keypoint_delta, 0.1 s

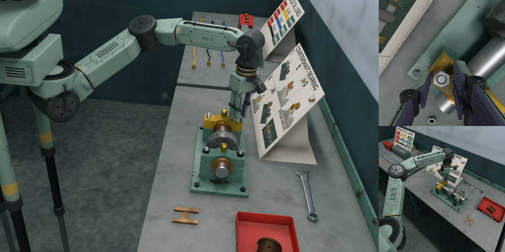R 209 660 1107, 0 100 0, -81 0 -58, 28. Base. Camera 1651, 4 55 84, 100 -6 0

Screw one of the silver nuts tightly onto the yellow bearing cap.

R500500500486500489514500511 B500500500
